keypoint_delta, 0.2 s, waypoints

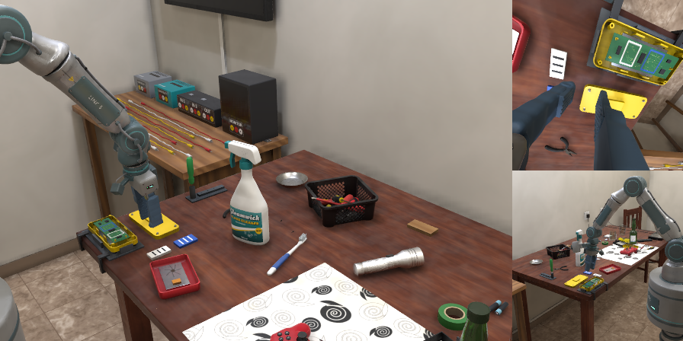R -323 704 1272, 1 98 18, -61 -14 78, 37. Base. Camera 780, -2 42 91, 100 5 0

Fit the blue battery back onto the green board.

R554500496508500498507503497 B500500500
